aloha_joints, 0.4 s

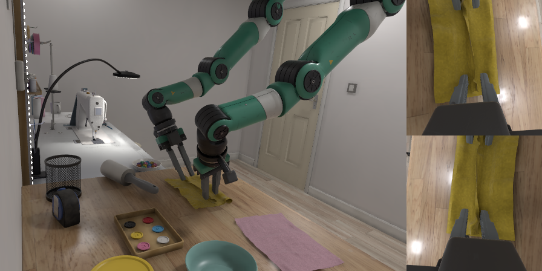R joints -4 38 35 -155 91 96, 346 -72 28, -32 39 -86, 93 -2 -36, 19. L joints -6 38 35 -155 90 95, 346 62 29, -32 -38 -87, -94 2 34, 20. Torso joints 555. Base. Camera 759 642 352, -53 -82 -23, -85 52 9
[-0.104, 0.661, 0.603, -2.714, 1.577, 1.661, 0.25, -0.077, 0.656, 0.606, -2.713, 1.586, 1.676, 0.24, 0.555, 0.000, 0.000, 0.000]

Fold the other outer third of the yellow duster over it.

[-0.103, 0.525, 0.971, -2.725, 1.620, 1.683, 0.30, -0.081, 0.518, 0.983, -2.727, 1.632, 1.702, 0.29, 0.555, 0.000, 0.000, 0.000]
